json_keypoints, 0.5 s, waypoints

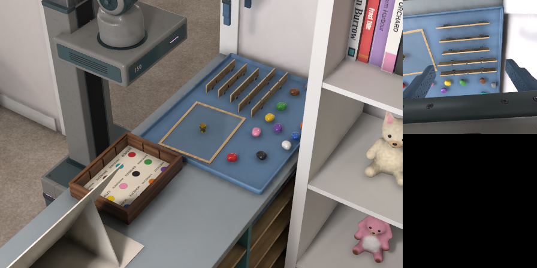R 426 109 257, 0 0 -100, 0 100 0, 110. Base. Camera 1301 -1419 1291, -42 63 -65, 84 55 0
{"arm": {"points": [426.5, 108.9, 376.8, 426.5, 43.8, 256.8, 426.5, 173.8, 256.8]}, "base": [0.0, 0.0, 0.000]}

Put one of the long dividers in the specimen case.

{"arm": {"points": [437.6, 108.0, 364.2, 435.3, 62.5, 244.3, 440.0, 153.4, 244.2]}, "base": [-0.1, 0.0, -0.001]}
